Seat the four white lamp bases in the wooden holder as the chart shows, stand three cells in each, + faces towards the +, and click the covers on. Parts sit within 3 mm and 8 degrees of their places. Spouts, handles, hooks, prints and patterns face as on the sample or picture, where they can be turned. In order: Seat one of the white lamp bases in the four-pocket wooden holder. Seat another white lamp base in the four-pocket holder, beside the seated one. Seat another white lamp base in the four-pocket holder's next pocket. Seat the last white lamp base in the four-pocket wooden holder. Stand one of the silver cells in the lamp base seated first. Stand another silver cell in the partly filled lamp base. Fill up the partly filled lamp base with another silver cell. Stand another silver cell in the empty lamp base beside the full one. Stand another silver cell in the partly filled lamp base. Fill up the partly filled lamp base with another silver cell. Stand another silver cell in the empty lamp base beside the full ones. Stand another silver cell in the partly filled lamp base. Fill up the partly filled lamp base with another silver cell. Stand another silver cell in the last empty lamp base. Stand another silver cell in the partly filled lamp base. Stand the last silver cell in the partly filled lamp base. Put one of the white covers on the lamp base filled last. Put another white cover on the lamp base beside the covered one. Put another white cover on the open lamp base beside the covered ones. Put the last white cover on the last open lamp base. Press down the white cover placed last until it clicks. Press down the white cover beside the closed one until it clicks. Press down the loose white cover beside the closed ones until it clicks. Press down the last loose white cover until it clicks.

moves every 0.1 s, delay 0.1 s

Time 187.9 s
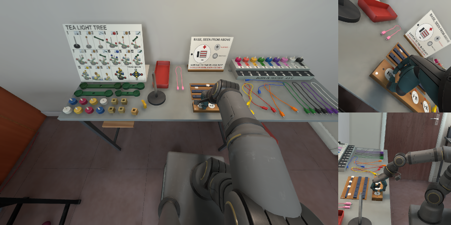C556 R541614336500600494506506600003t515528590i515551592m506537558e529550238

R500506498500500500500m500499504
R501507500
R501507500
R500506500
R500504500
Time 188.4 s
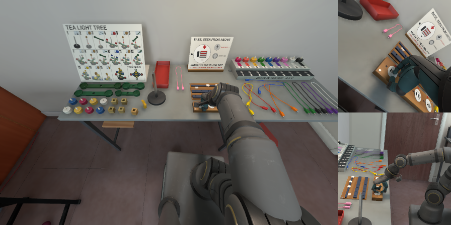C556 R541616335500600493506507600002t515528590i515551592m506536562e529551237

hold
hold
R501499501i499500501
R501496502500501500500t500497500i499504501
R500493507500507500500t499491500i498511500
R500491514501515499500
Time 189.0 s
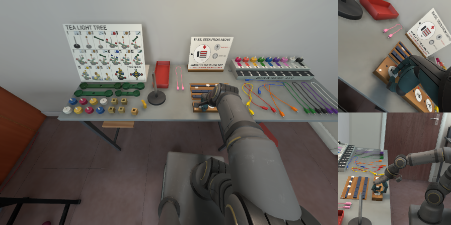C556 R541616335500600494506506600005t515527590i515552592m506536562e529551237

R500493523501527498500i499505499
R499497532502537497500i500501500e472499532
R499500538503543497500e469500542
R498502540503546497500e471502549
R498503541504547498500e473505555
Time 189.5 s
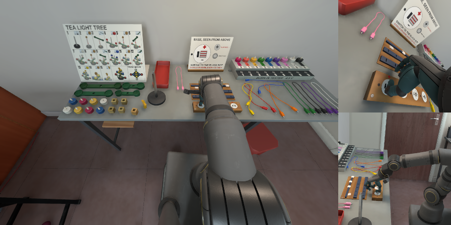C556 R541614346501600495546504589016t514520590i514560591m506536562e521550246

R498502541504548497500e470512559
R498502542504548497500e463522564
R498504542504548497500
R499506541503548498500
R500508539503545498500
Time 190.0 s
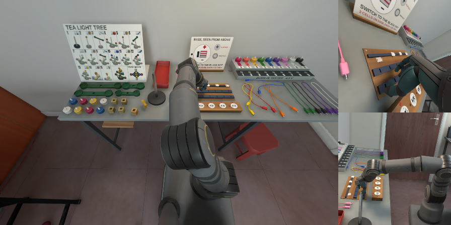C556 R540614362504600499590497543016t514520590i514560591m506536562e508556268

R500508533502538498500
R500506524501528499500
R500504514501517500500
R501501507
hold
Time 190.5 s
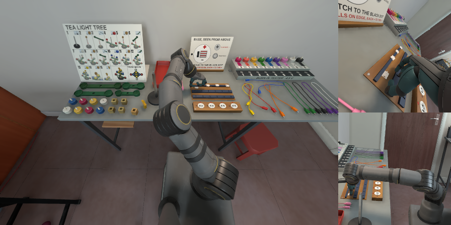C556 R540616372505600499600495500016t514520590i514560591m506536562e501571291

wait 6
R501499500
hold
hold
R502503502498499500500
R503507505497498500500
R504510506496497500500
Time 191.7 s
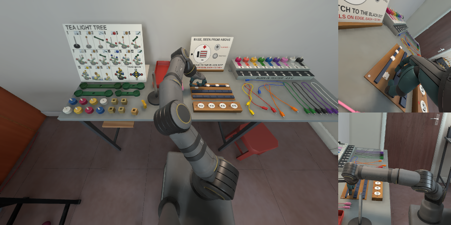C556 R540616373505600500600495499016t514520590i514560591m506536562e502572293

R504511506496497500500
R503510504
R502508503
R501506501
R501503501
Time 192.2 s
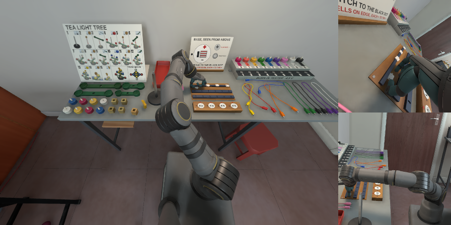C556 R541620375505600495600495503016t514520590i514560591m506536562e502574295

hold
Rt500502500i500497500
Rt501505500i501495500
hold
Ri500495500
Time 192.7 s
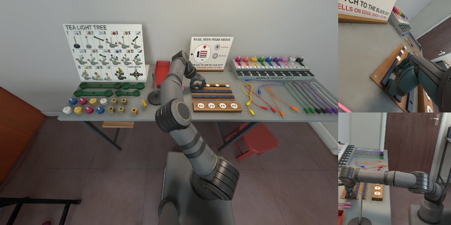C556 R541621375505600495600495503013t514521590i514557591m506536562e502574296

Ri500495500
Ri500497500
Rt499499499i500498499
Rt500502498i501497498m500500498
Rm500500497
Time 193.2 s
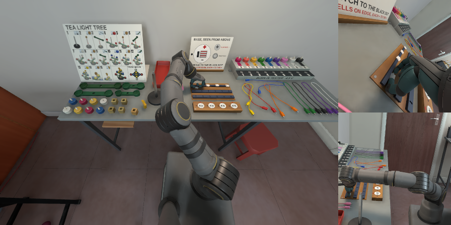C556 R541621375505600495600495503009t515523590i515553592m506536562e502574296

Rt501504499i501496499
Rt500504499m500500497
Rm500500497
Ri500495498
Rm500500497
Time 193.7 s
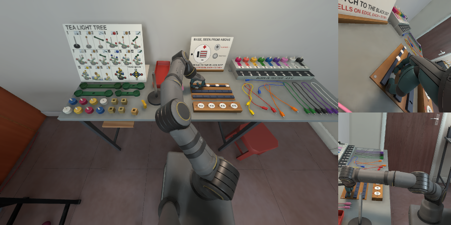C556 R541621375505600495600495503009t515524590i515553592m506536558e502574296

hold
hold
R501498500
R501494500m500501499
R501487499
R501481496
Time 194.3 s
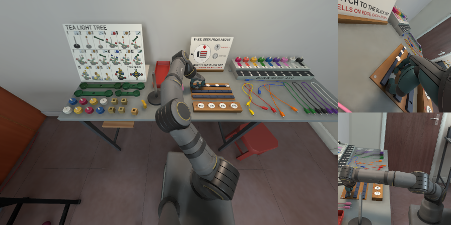C556 R541620375505600495600495503009t514524591i515553592m506536555e502574296

R500480482502501500500
R500482466503501500500e495476464
R500488451504502500500e492471448
R500494442504502500500e494471439
R501499437504503500500
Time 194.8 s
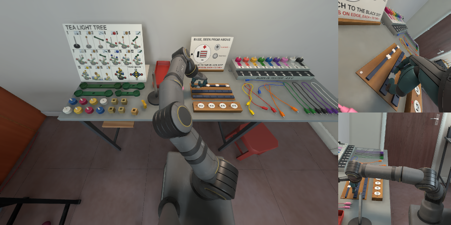C556 R541613367505600498600495502009t514524591i515553592m506537554e501568287

R501501436504503500500
R501502439504503500500
R501501445504502500500
R501501457503502500500
R501500470
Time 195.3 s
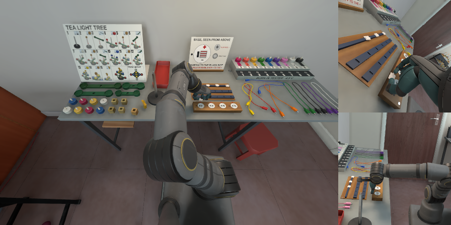C556 R541613343505600505600495498009t514524591i515553592m506537554e500561262

R501500483501501500500
hold
R501500497
hold
hold
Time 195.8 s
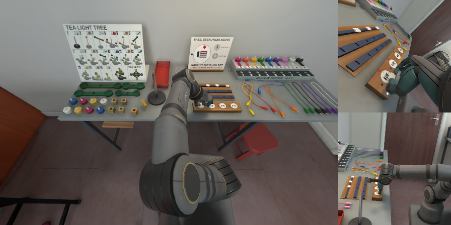C556 R541613335505600507600495497009t514524591i515553592m506537554e500561253

hold
R501500501500501499500
R500502503502501498500
R500503505503502497500
R500504505504502497500
R500505506504502497500
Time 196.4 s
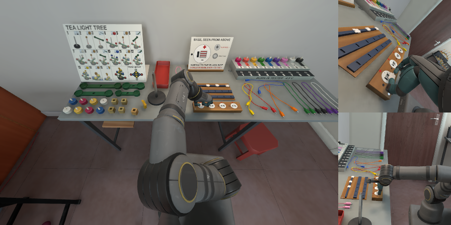C556 R541614336508599509600493495009t514524591i515553592m506537554e499562253

R500505505
R500505504502501498500
R501504502
R501503501
R501503500
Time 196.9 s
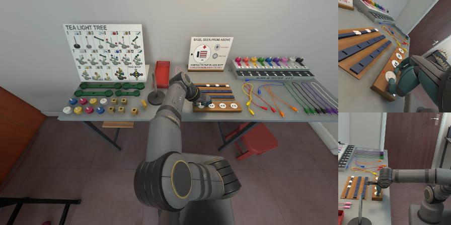C556 R541616338511599512599490493009t514524591i515553592m506537554e496563254

hold
hold
hold
R501500501
R501499501t501502499i501496498
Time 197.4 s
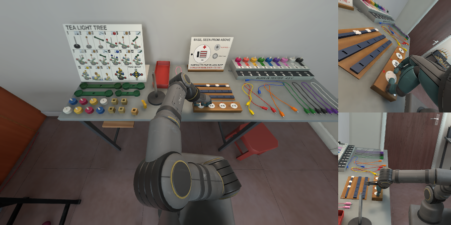C556 R541616338511599512599490493009t515524590i515553592m506537554e496564254

Rt500501500i500499500
Rt500499500i500501500
Rt500498500i500502500
Rt500497500i500503500
Rt500499500i500503500m500499503
